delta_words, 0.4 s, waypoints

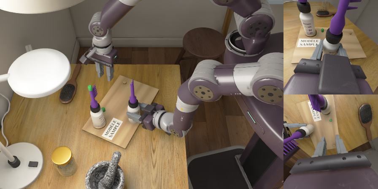R -152 825 721, -3 99 -10, -89 2 46, 32. L -45 940 635, -73 40 56, 61 0 79, 47. Base. Camera 1765, -1 80 60, 100 2 0

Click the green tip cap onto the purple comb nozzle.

R left 25 down 125 near 40 tipnear 2 cw 9 tipleft 2 L right 0 tipaway 0 close 4 B500500500
